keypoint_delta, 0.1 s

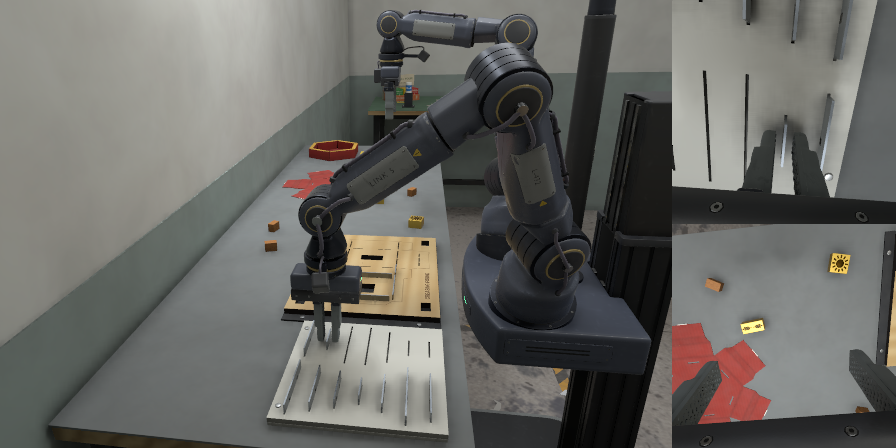R 145 236 1422, 0 100 0, -17 0 -99, 110. L -26 495 737, 0 100 0, -99 0 16, 14. Base. Camera 512, -1 37 93, 100 3 0

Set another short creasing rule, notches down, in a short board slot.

R500500500500500500500500500 L500500499514499499486499503 B500500500
